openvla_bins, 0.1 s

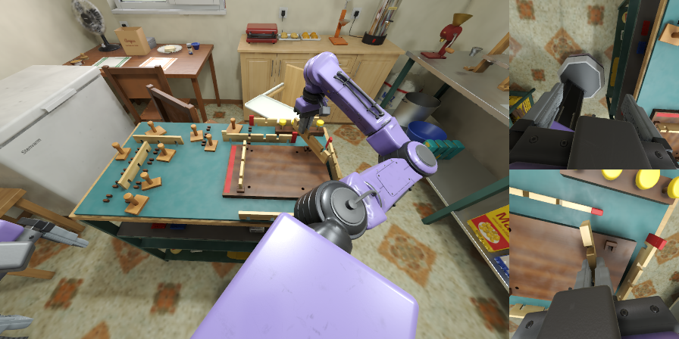R 188 -155 649, 0 61 79, 93 -29 22, 9. L -320 167 264, 0 62 78, 16 -77 61, 94. Base. Head -52 52. Camera 562, 0 -62 -78

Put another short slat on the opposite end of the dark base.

135 142 128 128 139 142 0 128 128 128 128 128 128 255 128 128 128 128 128
